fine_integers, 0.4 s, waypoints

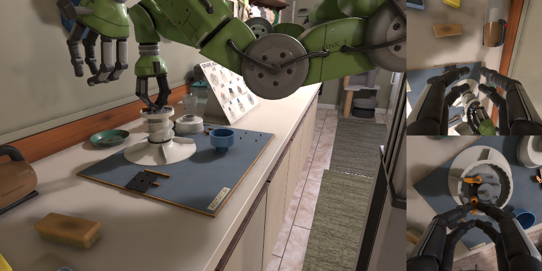R 561 20 1097, 0 0 -100, -48 -88 0, 3, tips 18 -9 147, 18 10 147, -18 7 146, -18 -4 145. L 491 289 1233, 47 0 -88, 88 0 47, 16, tips 19 16 146, 18 -16 146, -18 -16 146, -18 16 146. Base. Camera 50 659 1299, 44 -82 -36, -89 -46 -3
56077,2023,109684,30430,-7736,-37,289,1807,-889,14672,1842,1000,14693,-1842,662,14557,-1842,-398,14483,49069,28854,123263,19474,19506,4891,1643,1891,1639,14644,1842,-1604,14621,-1842,-1648,14637,-1842,1603,14645,0,0,0

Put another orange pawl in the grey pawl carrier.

56040,2006,108818,30433,-7735,-47,4,1808,578,13990,1842,-1185,13606,-1842,-1142,13614,-1842,1103,13699,49096,28874,123247,19479,19508,4896,1698,1894,1577,14640,1842,-1595,14625,-1842,-1679,14628,-1842,1629,14653,9,3,3
